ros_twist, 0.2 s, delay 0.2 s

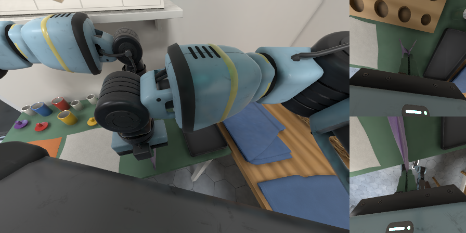R 290 115 160, 0 0 -100, 43 -90 0, 2. L 478 203 159, -1 0 -100, 43 -90 0, 2. Base. Head 12 52. Camera 183 16 494, 60 13 -79, 21 -98 0

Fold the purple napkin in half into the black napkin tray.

right_twist: {linear: {x: 0.000, y: 0.000, z: 0.000}, angular: {x: 0.00, y: 0.00, z: 0.00}}
right_gripper: {position: 0.003}
left_twist: {linear: {x: 0.000, y: 0.000, z: 0.000}, angular: {x: 0.00, y: 0.00, z: 0.00}}
left_gripper: {position: 0.002}
cmd_vel: {linear: {x: 0.000, y: 0.000}, angular: {z: 0.00}}
head: {pan: 0.00, tilt: 0.00}
